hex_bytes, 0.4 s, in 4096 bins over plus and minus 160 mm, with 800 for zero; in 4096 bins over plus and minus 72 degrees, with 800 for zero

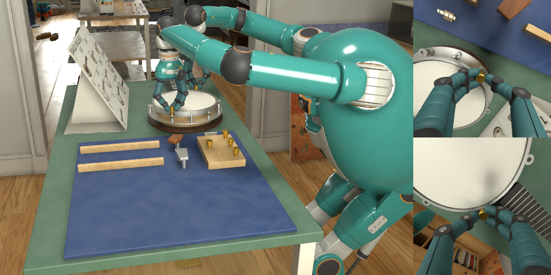R -34 480 1536, 1 100 0, -81 1 59, 8, tips 0 -13 145, 12 12 146, -12 12 145. L -108 481 1315, 1 100 0, -86 0 -51, 7, tips 0 13 145, 12 -12 145, -12 -12 146. Base. Camera 568, 0 41 91, 100 0 0

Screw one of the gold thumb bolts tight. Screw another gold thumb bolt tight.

8158048007FA800D48FFF8008008008008008008008008007E77FF8007FD7FBD53FFF800800800800800800800800800800800800
